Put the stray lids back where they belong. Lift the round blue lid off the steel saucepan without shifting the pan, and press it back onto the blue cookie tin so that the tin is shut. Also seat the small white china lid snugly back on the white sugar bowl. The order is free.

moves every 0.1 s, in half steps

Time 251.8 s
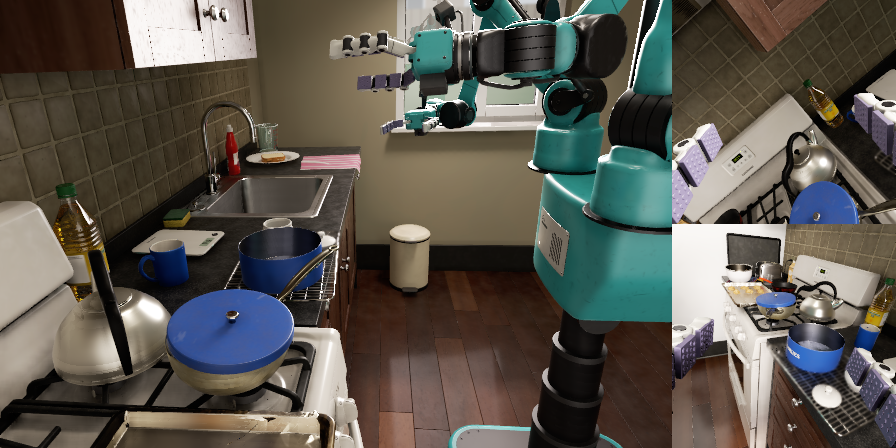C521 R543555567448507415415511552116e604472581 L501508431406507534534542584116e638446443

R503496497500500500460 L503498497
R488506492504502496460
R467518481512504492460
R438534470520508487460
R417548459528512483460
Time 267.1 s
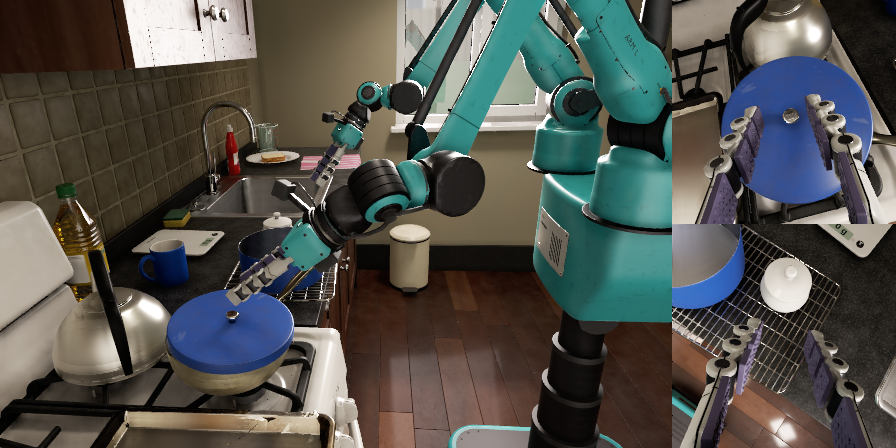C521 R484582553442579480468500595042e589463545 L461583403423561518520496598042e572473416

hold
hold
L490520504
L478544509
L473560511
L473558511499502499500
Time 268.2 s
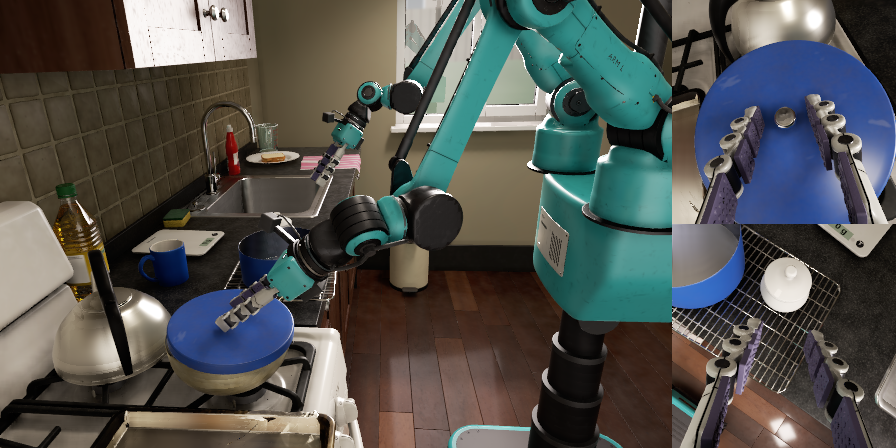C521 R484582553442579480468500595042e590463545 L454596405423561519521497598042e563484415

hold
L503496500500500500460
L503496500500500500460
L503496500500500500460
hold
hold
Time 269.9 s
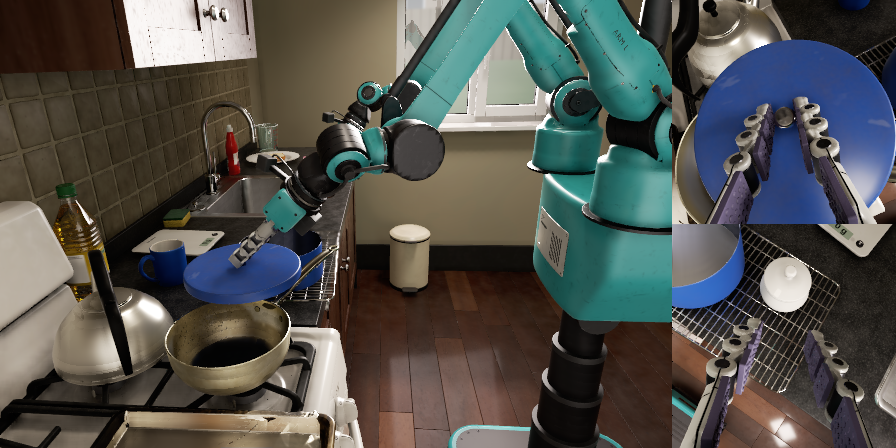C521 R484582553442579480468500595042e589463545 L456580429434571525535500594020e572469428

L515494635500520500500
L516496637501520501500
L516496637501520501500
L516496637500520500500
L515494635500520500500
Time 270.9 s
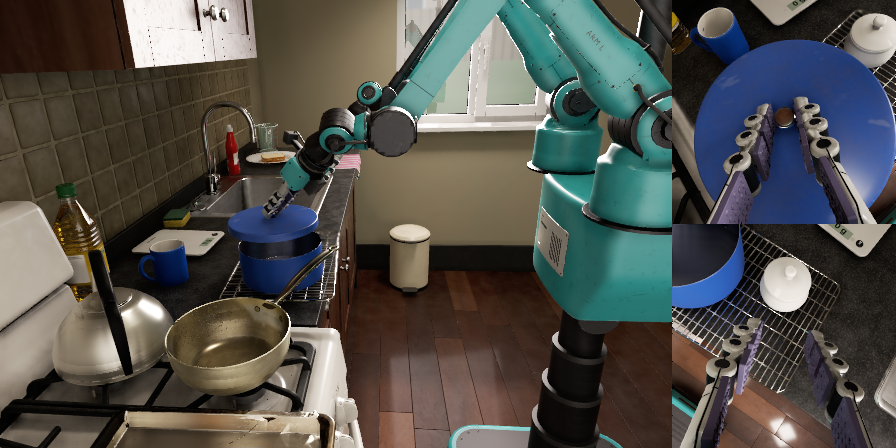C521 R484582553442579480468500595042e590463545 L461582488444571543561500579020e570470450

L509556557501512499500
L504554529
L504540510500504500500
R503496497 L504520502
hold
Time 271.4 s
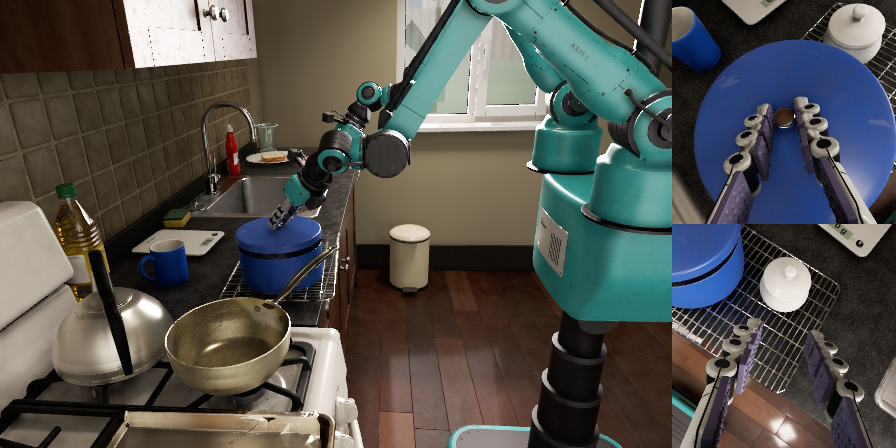C521 R484583553443579480468500595042e590463545 L462593496447571546566500575020e564477453

hold
hold
hold
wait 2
L502496496
hold
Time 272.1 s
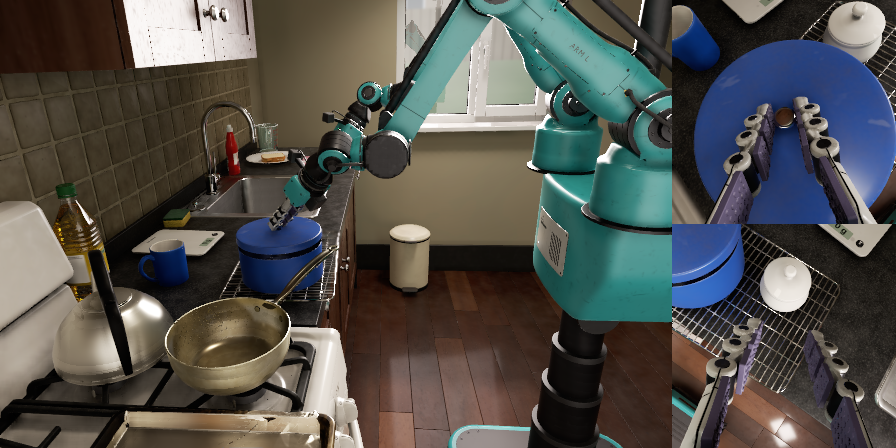C521 R484582553442579480468500595042e590463545 L462593496447571546566500575020e564477453

hold
L503496497
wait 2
L504504499
L504510499501500499500
L503516500
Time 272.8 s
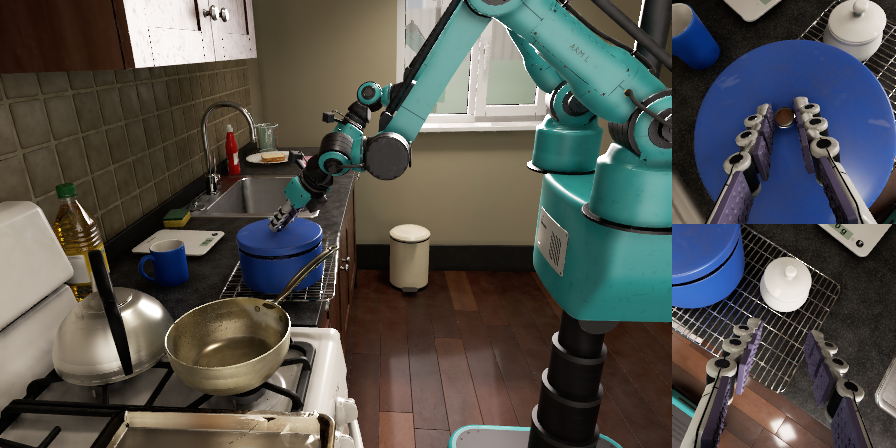C521 R484582553442579480468500595042e590463545 L462594496447571546566500575020e564478453

L501516499
L501516499
L503514497
L504514499
L501512499
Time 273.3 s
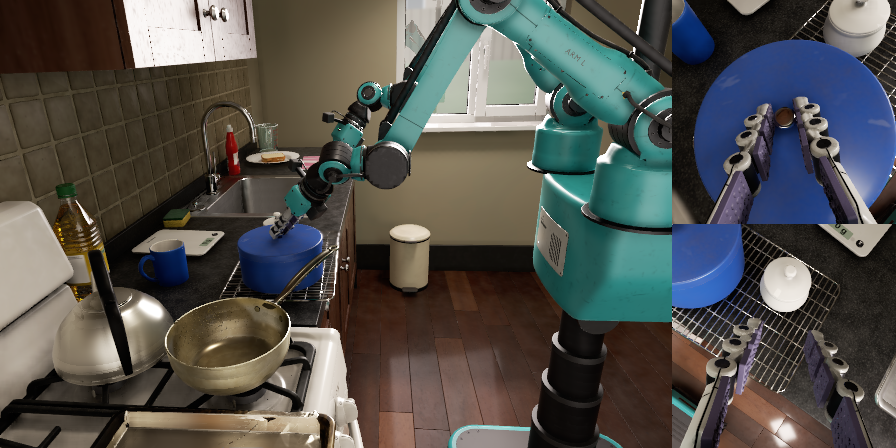C521 R484582553442579480468500595042e590463545 L462598496447571547566499575020e561481454

L501508499
hold
hold
L503506500
L503514500
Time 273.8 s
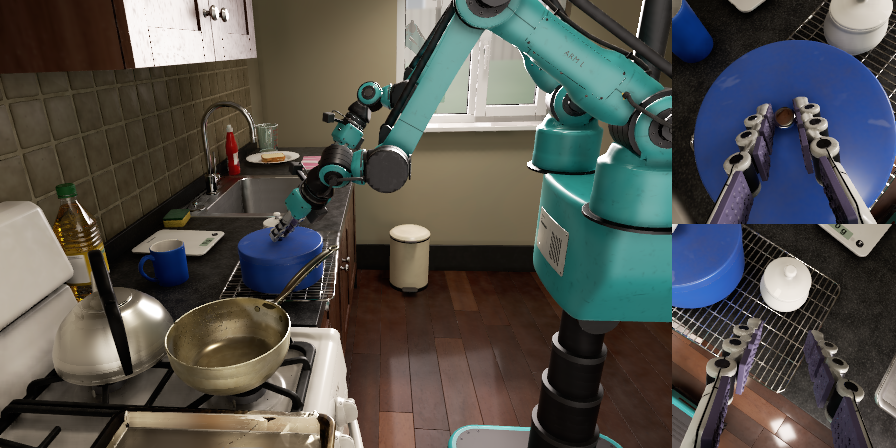C521 R484582553442579480468500595042e589463545 L462600496447571547566500575020e560482454

L501520499
L501522499
L501524499
L501520499496502496500
L501510499
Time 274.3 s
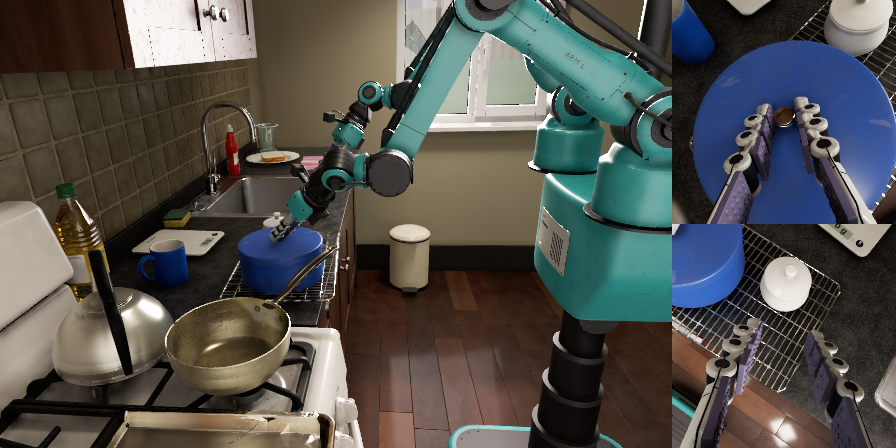C521 R485582553442579480468500595042e589464545 L462600496446569548566500575020e559484454

L501502499
L501500499
hold
hold
L501502499500500500522
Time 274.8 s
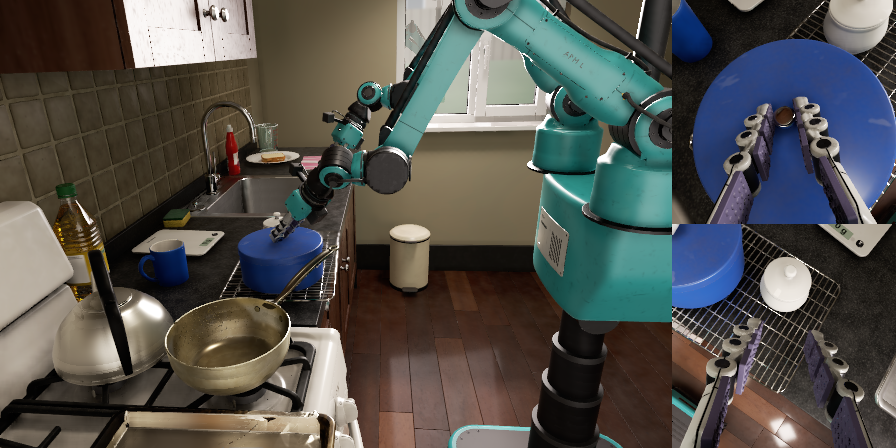C521 R484582553442579480468500595042e589463545 L462600496447571547566500575020e560483454

hold
hold
hold
L501496499
L507484496
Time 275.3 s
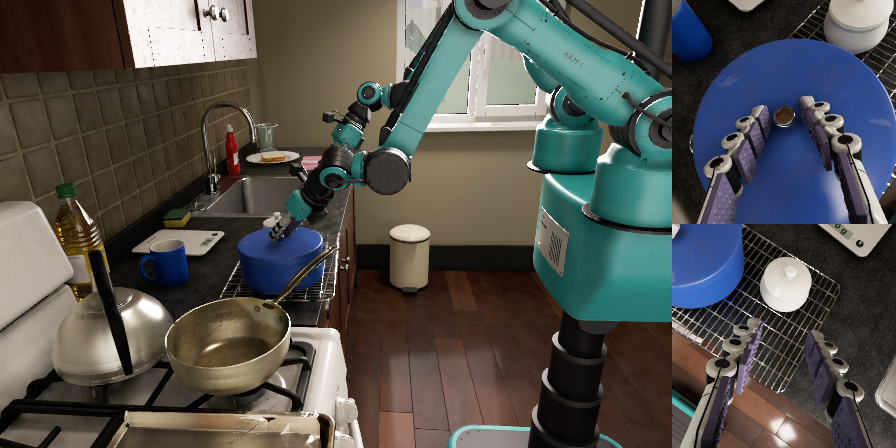C521 R484582553442579480468500595042e589463545 L462600496447571547566500575040e560483454

L515466489
L530442476
L544426460
L558424448
L567430442
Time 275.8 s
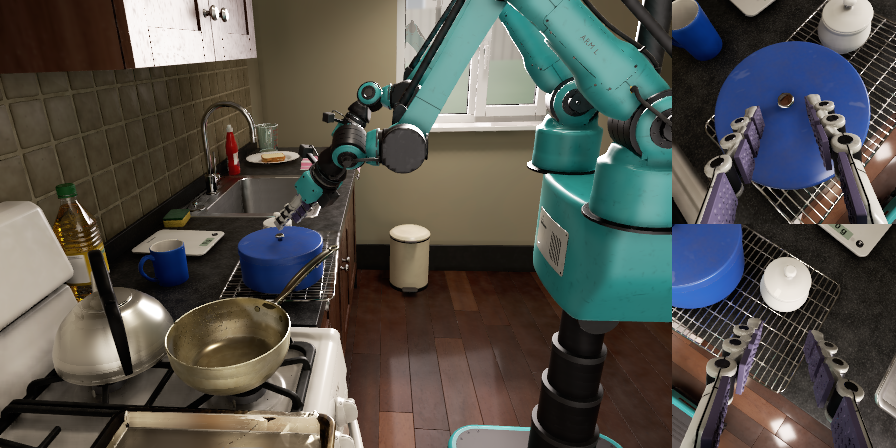C521 R484582553442579480468500595042e590463545 L470588489447571547566500575042e568472450

L562444446
L550456457
L530472473
L515486487
hold
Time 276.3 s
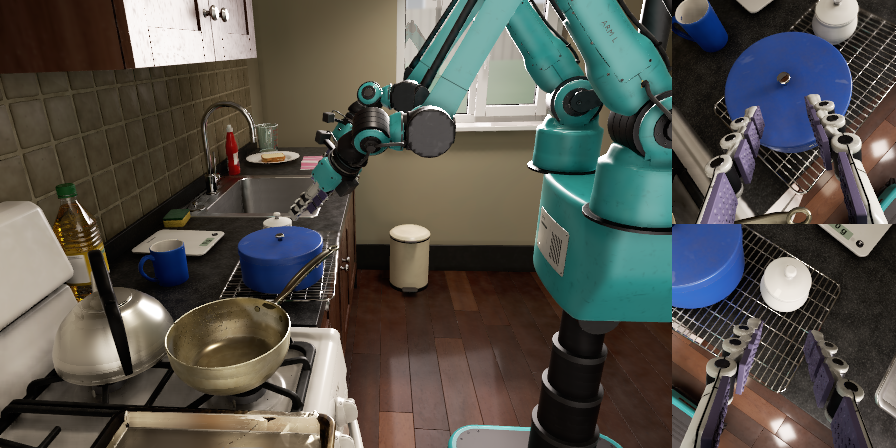C521 R484582553442579480468500595042e589463545 L478581481447571547566500575042e578464446

hold
hold
hold
hold
hold
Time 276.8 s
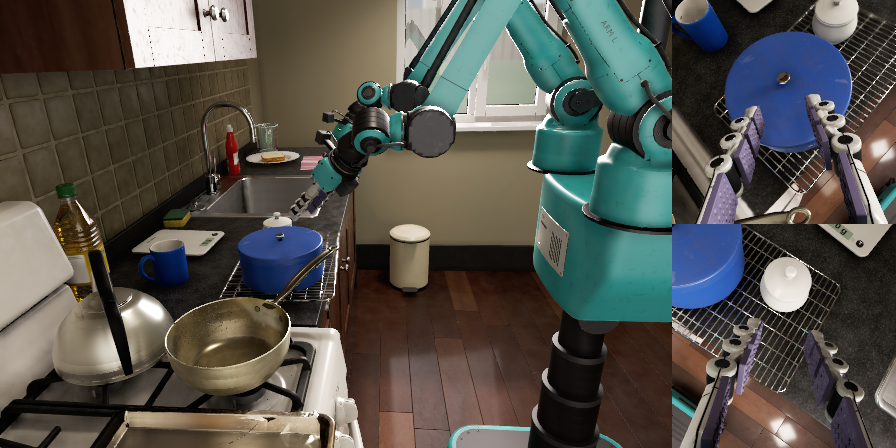C521 R484582553442579480468500595042e589463545 L478581481447571547566500575042e578464445

hold
hold
hold
hold
hold
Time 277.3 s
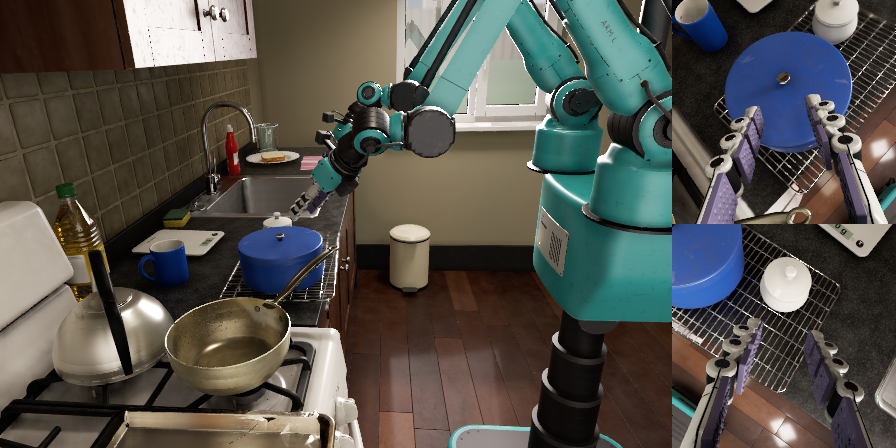C521 R484582553442579480468500595042e589463545 L478581481447571547566500575042e578464446

done
